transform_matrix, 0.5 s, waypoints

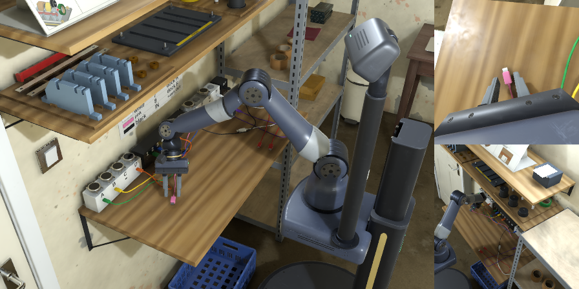R 523 270 952, -22 41 -88, 88 47 0, 33. Base. Camera -216 1256 2085, 39 -69 -60, -88 -48 -1
matrix: -0.412 0.883 -0.222 0.523 0.782 0.468 0.412 0.270 0.468 -0.004 -0.884 0.952; gripper: 0.033
base: 0.000 0.000 0.000

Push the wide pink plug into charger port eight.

matrix: -0.410 0.885 -0.219 0.523 0.785 0.465 0.410 0.271 0.465 -0.004 -0.886 0.934
